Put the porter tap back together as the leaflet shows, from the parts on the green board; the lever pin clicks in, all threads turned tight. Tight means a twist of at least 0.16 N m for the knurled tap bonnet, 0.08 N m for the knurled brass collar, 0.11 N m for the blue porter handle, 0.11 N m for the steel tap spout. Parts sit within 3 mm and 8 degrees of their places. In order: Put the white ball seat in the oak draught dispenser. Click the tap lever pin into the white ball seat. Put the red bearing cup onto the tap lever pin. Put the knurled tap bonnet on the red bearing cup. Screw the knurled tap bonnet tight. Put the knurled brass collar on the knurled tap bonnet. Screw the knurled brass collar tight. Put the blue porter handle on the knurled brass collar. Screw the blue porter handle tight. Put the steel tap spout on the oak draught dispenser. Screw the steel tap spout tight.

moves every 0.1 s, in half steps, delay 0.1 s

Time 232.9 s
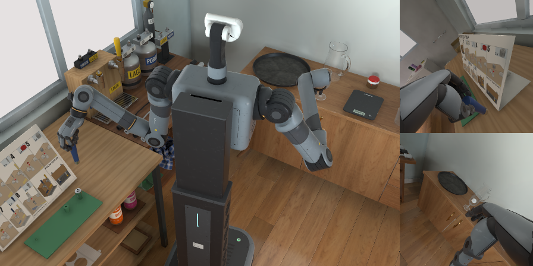C543 R628795625501600500533500594096t517487622i529606623m506607625r482607621e610784521 L366791552500600499559501581019t517472623i525437625m506436625r487458557e452798570

L523460604501490498500e510458646
L521452612499490497500e516440649
L518448613499488497500e522424642
L516442612498488499500e528410632
L515438610500488500500e536398617
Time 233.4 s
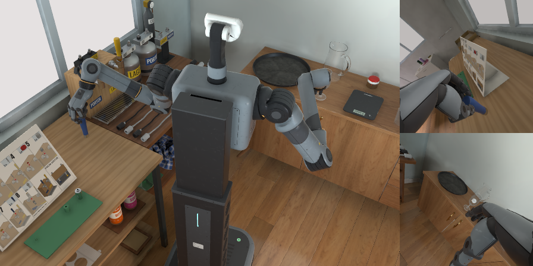C543 R628795625501600500533500594096t517487622i529606623m506607625r482607621e610784521 L372779581501600499549500587019t517472623i525437625m506436625r487458557e455785608

L514436607500488500500e537388601
L513434605500490500500e530400575
L513432605500490500500e524408558
L513432603498488499500e523404549
L513434605501488498500e523394542
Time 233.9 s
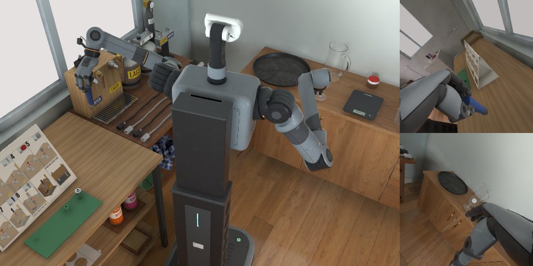C543 R628795625501600500533500594096t517487622i529606623m506607625r482607621e610784521 L376761611501600499540501592019t517472623i525437625m506436625r487458557e464758633

L511438609501488498500e515392533
L506444611500488500500e506398524
L504452612500486500500e496396516
L501464607500488500500e483406511
L497476595502490501500e476424502
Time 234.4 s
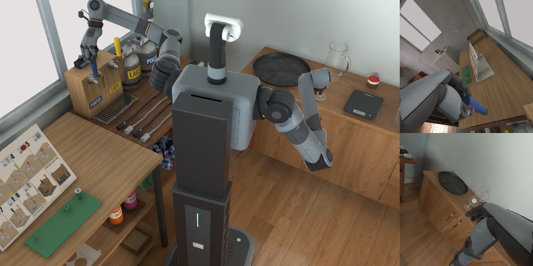C543 R628795625500600500533500594096t517487622i529606623m506607625r482607621e610784521 L378745644502600498527502596019t517472623i525437625m506436625r487458557e465724642

L496486569502492501500e473450499
L497494542
L499500519503498499500
hold
hold
